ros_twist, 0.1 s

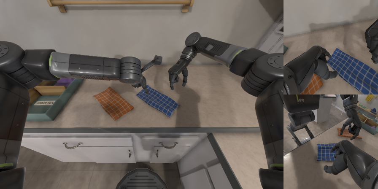R 495 -199 111, -28 -17 -94, -35 93 -6, 37, tips 15 11 124, 15 82 125, 7 44 74, -10 40 66, -22 39 60. L 485 -17 106, 12 -37 -92, -95 -31 0, 36, tips 15 -12 125, 15 -82 125, 6 -44 74, -10 -40 66, -22 -39 59. Base. Head 0 42. Camera 92 -1 435, 72 0 -69, 0 -100 0

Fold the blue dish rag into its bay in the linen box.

right_twist: {linear: {x: 0.070, y: 0.037, z: -0.016}, angular: {x: 0.03, y: 0.09, z: -0.62}}
right_gripper: {position: 0.039}
right_thumb: {thumb_x: -0.001, thumb_y: -0.016, thumb_z: 0.000}
right_index: {index_x: 0.000, index_y: 0.000, index_z: 0.000}
right_middle: {middle_x: 0.000, middle_y: 0.000, middle_z: 0.000}
right_ring: {ring_x: 0.000, ring_y: 0.000, ring_z: 0.000}
right_little: {little_x: 0.000, little_y: 0.000, little_z: 0.000}
left_twist: {linear: {x: -0.046, y: -0.015, z: -0.009}, angular: {x: -0.07, y: 0.04, z: 0.31}}
left_gripper: {position: 0.038}
left_thumb: {thumb_x: 0.009, thumb_y: 0.006, thumb_z: 0.000}
left_index: {index_x: 0.000, index_y: 0.000, index_z: 0.000}
left_middle: {middle_x: 0.000, middle_y: 0.000, middle_z: 0.000}
left_ring: {ring_x: 0.000, ring_y: 0.000, ring_z: 0.000}
left_little: {little_x: 0.000, little_y: 0.000, little_z: 0.000}
cmd_vel: {linear: {x: 0.000, y: 0.000}, angular: {z: 0.00}}
head: {pan: 0.00, tilt: 0.00}
